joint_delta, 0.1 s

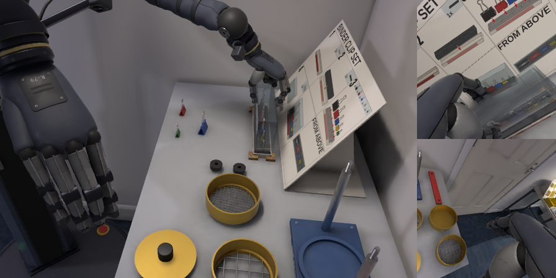R joints 77 13 -85 105 -139 95 -92, 507 43 1128, 0 0 -100, 100 0 0, 96, tips 15 -12 123, 21 106 124, 4 106 125, -13 107 122, -28 104 102. L joints -39 36 33 104 24 -53 40, 290 595 912, 0 0 -100, -68 -73 0, 41, tips 15 -19 124, 23 -75 125, 6 -75 125, -10 -42 56, -22 -42 51. Torso joints 870. Base. Camera 824 -30 1436, -60 49 -64, 61 79 3

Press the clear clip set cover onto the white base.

L504501495490504504497485t504459485i499523494m500521493r500500500l501501501 B500500500
